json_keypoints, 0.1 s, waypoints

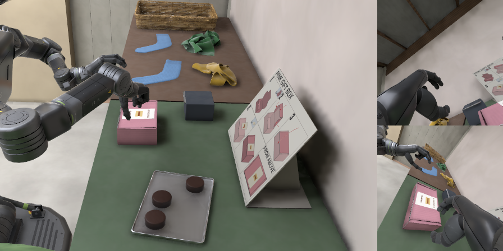R 528 -105 151, 9 19 -98, 44 87 21, 52, tips 15 14 124, 24 80 125, 7 80 126, -10 40 66, -21 39 59. L 488 189 158, 95 -12 -29, -30 -4 -95, 50, tips 15 -14 124, 24 -79 125, 7 -79 125, -10 -40 66, -21 -39 60. Base. Camera 517 -1250 760, 15 85 -50, 99 -14 6
{"right": {"points": [517.0, -127.7, 268.2, 512.2, -136.7, 143.4, 544.0, -74.3, 158.2], "thumb": [14.7, 13.6, 123.8], "index": [24.2, 80.1, 125.4], "middle": [6.6, 80.1, 125.5], "ring": [-9.7, 40.4, 66.3], "little": [-21.2, 38.8, 59.5]}, "left": {"points": [373.6, 203.6, 192.8, 477.2, 187.8, 124.6, 497.9, 190.4, 191.6], "thumb": [15.0, -13.9, 124.1], "index": [23.7, -79.2, 125.2], "middle": [6.7, -78.9, 125.2], "ring": [-10.3, -40.4, 65.7], "little": [-21.0, -38.9, 59.8]}, "base": [0.0, 0.0, 0.000]}

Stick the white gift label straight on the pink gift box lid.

{"done": true}
